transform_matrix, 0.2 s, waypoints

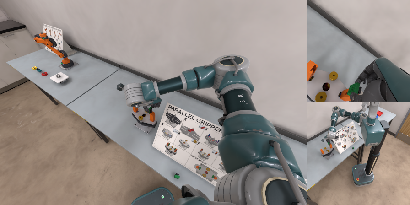R 489 -150 1020, -1 1 -100, 55 -83 -1, 10, tips 15 28 124, 15 61 125, 7 45 62, -10 43 56, -22 41 51. Base. Camera 126 -31 1516, 60 -23 -76, -36 -93 0
matrix: 0.833 0.553 -0.013 0.489 0.553 -0.833 0.006 -0.150 -0.007 -0.012 -1.000 1.020; gripper: 0.010; thumb: 0.015 0.028 0.124; index: 0.015 0.061 0.125; middle: 0.007 0.045 0.062; ring: -0.010 0.043 0.056; little: -0.022 0.041 0.051
base: 0.000 0.000 0.000

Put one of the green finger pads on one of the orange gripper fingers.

matrix: 0.831 0.556 -0.012 0.489 0.556 -0.831 0.005 -0.149 -0.007 -0.011 -1.000 1.014; gripper: 0.000; thumb: 0.017 0.044 0.119; index: 0.018 0.044 0.119; little: -0.021 0.041 0.051
